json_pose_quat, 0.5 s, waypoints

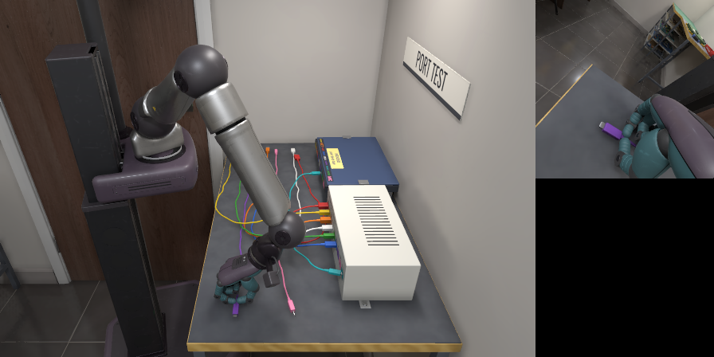R 185 -400 -5, 0 0 -100, -95 31 0, 0, tips 18 37 105, 19 52 107, 6 44 68, -10 40 61, -21 40 55. Base. Camera 104 -1018 710, 21 82 -52, 97 -26 -1
{"arm": {"position": [0.185, -0.400, -0.005], "rotation": [0.002, 0.589, -0.808, 0.000], "gripper": 0.000, "thumb": [0.018, 0.037, 0.105], "index": [0.019, 0.052, 0.107], "middle": [0.006, 0.044, 0.068], "ring": [-0.010, 0.040, 0.061], "little": [-0.021, 0.040, 0.055]}, "base": [0.000, 0.000, 0.000]}

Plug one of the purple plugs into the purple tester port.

{"arm": {"position": [0.197, -0.393, 0.030], "rotation": [0.001, 0.639, -0.769, 0.000], "thumb": [0.019, 0.050, 0.099], "index": [0.022, 0.041, 0.100], "middle": [0.006, 0.044, 0.064], "ring": [-0.010, 0.041, 0.057], "little": [-0.021, 0.041, 0.052]}}
